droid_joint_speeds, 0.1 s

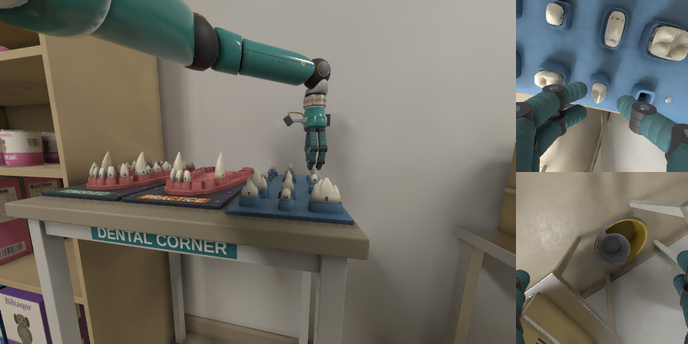R joints 142 58 -79 102 121 -98 -13, 433 -72 196, 0 0 -100, 0 100 0, 126, tips 0 -75 146, 12 74 147, -12 74 147. L joints 124 71 -95 75 -72 85 73, 606 307 43, 0 -1 -100, 72 70 0, 26, tips 0 22 145, 12 -21 147, -12 -21 147. Torso joints 378. Base. Head 46 8. Camera 159 66 88, 69 71 -14, 72 -70 0

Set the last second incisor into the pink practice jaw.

[0.00, 0.01, 0.00, 0.01, 0.00, 0.00, 0.00, 0.00, 0.000, 0.000, 0.000, 0.000, 0.000, 0.000, 0.000, 0.000, 0.000, -0.09, 0.01, -0.01, 0.06, -0.04, -0.10, 0.03, 0.87, 0.000, 0.000, 0.000, 0.000, 0.000, 0.000, 0.000, 0.000, 0.000, 0.000, 0.000, 0.000, 0.00, 0.00, 0.00]
